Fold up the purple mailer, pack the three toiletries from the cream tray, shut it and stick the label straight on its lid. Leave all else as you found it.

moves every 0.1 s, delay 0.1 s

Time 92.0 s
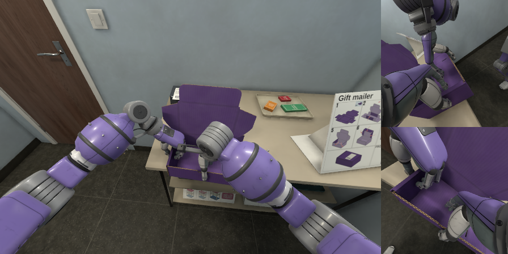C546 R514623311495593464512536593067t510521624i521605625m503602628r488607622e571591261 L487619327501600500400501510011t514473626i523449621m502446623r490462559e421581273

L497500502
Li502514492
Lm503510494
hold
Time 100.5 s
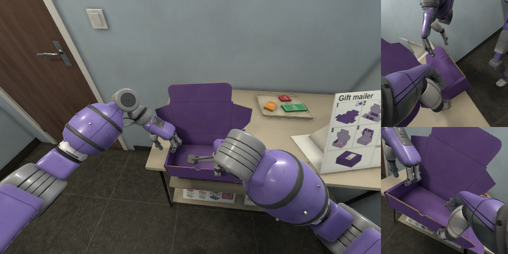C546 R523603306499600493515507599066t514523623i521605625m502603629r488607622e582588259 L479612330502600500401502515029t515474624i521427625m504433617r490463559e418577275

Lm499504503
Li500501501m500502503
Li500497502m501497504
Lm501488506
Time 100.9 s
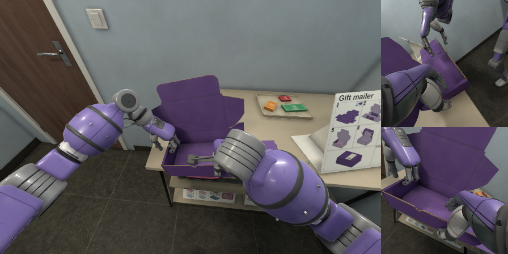C546 R523603306499600493515507599066t514523623i521605625m502603629r488607622e582588259 L479613330501600500401501515021t515474624i521433624m504443615r490463559e418578275

Li500498500m502486506
Lm502486506
Li500499500m501486506
Lm499486505
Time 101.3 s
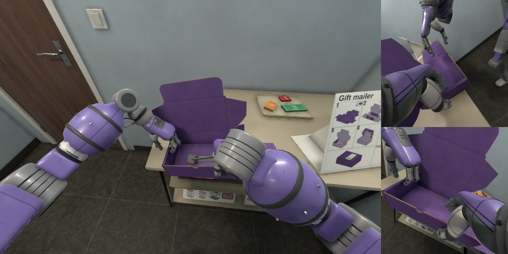C546 R523603306499600493515507599066t514523623i521605625m502603629r488607622e582588259 L479613330501600500401501515025t515474624i521430625m506438616r490463559e418577275

Lm497488505
Lm496492504
Li500503500m496498504
Li500504499m498503503
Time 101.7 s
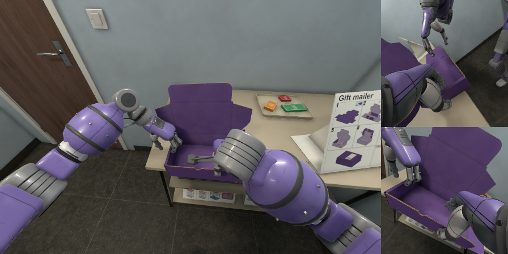C546 R523603306499600493515507599066t514523623i521605625m502603629r488607622e582588259 L479613330502600500401502515029t515474624i521427626m504433616r490463559e418577275

L500506500i500505499m500507502
L502505500i500502499m502506502
L504503500i500499500m502501503
L504501499i500497501m502493505
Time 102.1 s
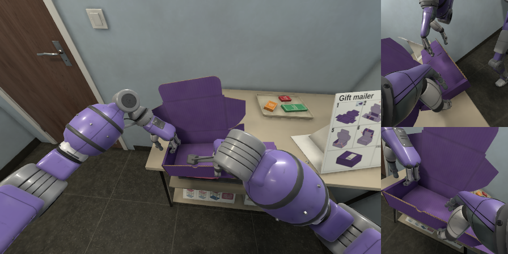C546 R523603306499600493515507599066t514523623i521605625m502603629r488607622e582588259 L479613329501600500401501515021t515474624i521432625m504443615r490463559e419578275

L503499498m503486506
L503498498m503486506
L502497499m502486505
L501495499m498488504
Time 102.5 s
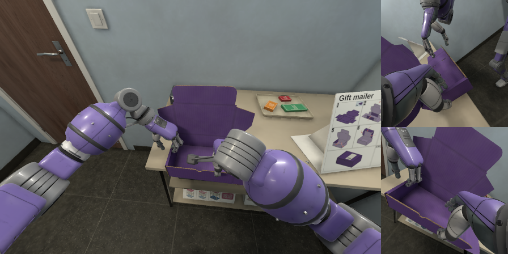C546 R523603306499600493515507599066t514523623i521605625m502603629r488607622e582588259 L481612329501600500401501515027t515474624i521429626m507434619r490463559e419577276

L501490500m496490504
L501485500m496500503
L501488500m499504503
Lm500505501
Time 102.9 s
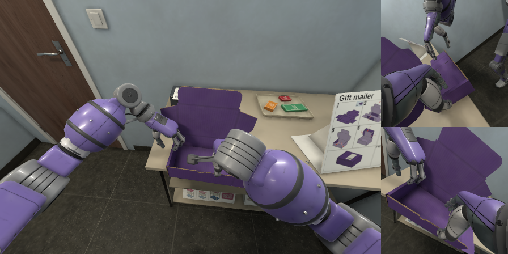C546 R523603306499600493515507599066t514523623i521605625m502603629r488607622e582587259 L481607329500600500401500515033t515474624i521429626m503423624r490463559e419576277

Lm501503500
hold
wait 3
L500500499
hold
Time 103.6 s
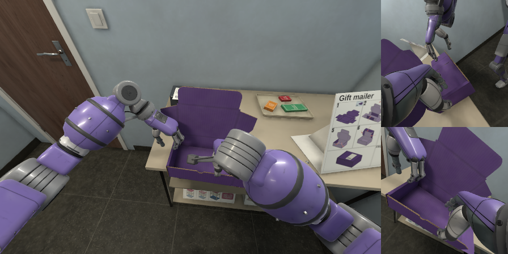C546 R523603306499600493515507599066t514523623i521605625m502603629r488607622e582588259 L481606329500600499401500515031t515474624i521429626m504428625r490463559e419576277

hold
R513501501500493501500t505513498i505504498m501483499r500484502 L500501502500500498500t506486497i502486501m500513493
R525501502501486502500t517548479i507505497m503443474r501439482 L499501505500499497500t516451475i507467498m501535458
R531500502501483503500t515550475i507505497m503440438r502432445 L500502506499498496500t515454474i506472497m501530444
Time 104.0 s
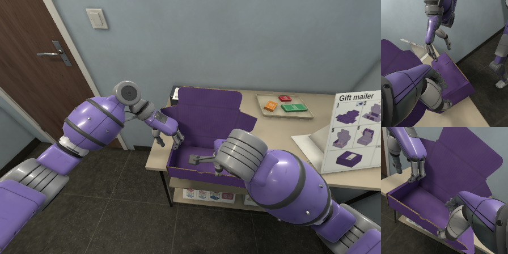C546 R525603306499600493511507599062t515525623i522605624m503599629r488603622e585587257 L482606329502600500401502515028t516471624i521425626m504431623r490463559e420576277

R530500502500482504500t511534479i504504497r502455440 L500502506499498496500t509470479i505482497
R529501502500482503500t503515487i502504497m500494465r501490461 L499502506500499496500t504492491i502491497
R530501502501483503500t502507493i501504497m499501490 L499502506500499496500t501496495i501493498m500500494
R530500502501483504500t501505494i500504497m500501496r501501494 L499502505499498496500t501496495m500498496
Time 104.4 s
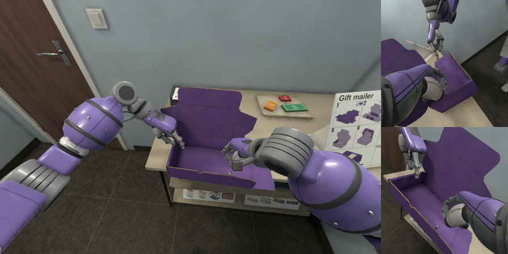C546 R537603307496600493485507599000t532574599i528606624m506539568r490536565e602579247 L481607332508600499401508513000t531427599i528395623m505461568r490463559e420576277

R530500501500483504500t501502498i500504497r500502496 L503503504499498497500t501496497
R530500501500483503500t500501499i500504497 L520511500500499498500t501498498i500499499m500499498
R529501502501483503500i501504497r500501499 L538520496
R530501502500483503500i501504497 L543527494
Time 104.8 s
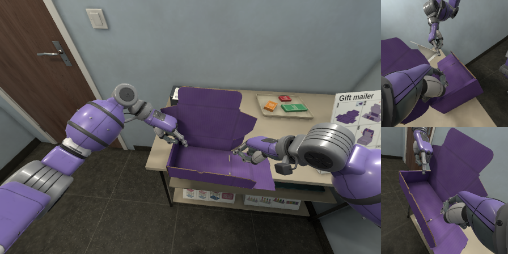C546 R550603308493599492460505591000t533578595i528606624m506540564r490538559e615568237 L485609333512599498401513511000t533423595i529391622m505460564r490463559e422578277

R530500502500483504500i501504497 L538531494
R529500503501483504500i500504497 L527536495
R527500503501484503500i500504497 L518539496
R517500501500490502500i500504497 L508530499
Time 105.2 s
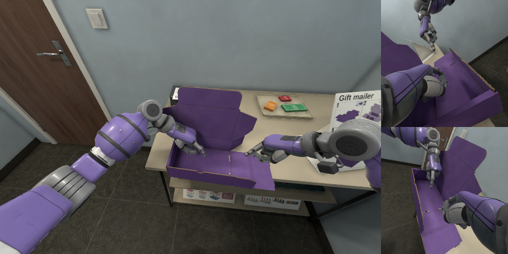C546 R563603309490599491438501578000t532578594i528606624m506540564r490538559e621559231 L501623331512599498401512511000t533422594i529390621m505460564r490463559e432584277

Ri501504497 L501518500
Ri501504497 L498512500
R500501502i501504497 L498510500
R507505517500500501500i501504497 L499508500i500501501
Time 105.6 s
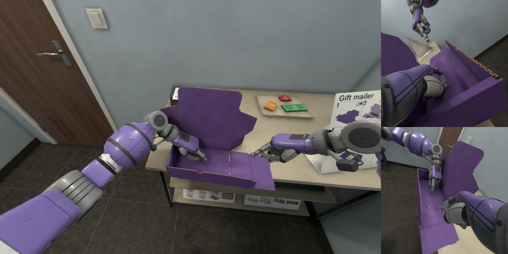C546 R567603309489599490431500572000t532578594i528606624m506540564r490538559e622557231 L503632331513599498401513511000t533422594i529389621m505460564r490463559e435586275

R514509533500500503500i500504497 Li500502501
R516511542i500504497
R514510543499502500500i500504497 L500505499i500504502
R508507544497505497500i501504497
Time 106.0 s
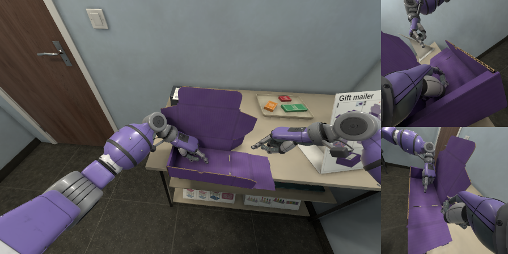C546 R572607321486599490431498572000t532578594i528606624m506540564r490538559e617564239 L502633331515599498402515511000t533422594i529387620m505460564r490463559e436586275

R502505545496507494500i501504497
R491505544497507491500i501504497 Li499505502
R482509539500506491500i501504497 Li499506502
R482519524500504494500i500504497e481503521
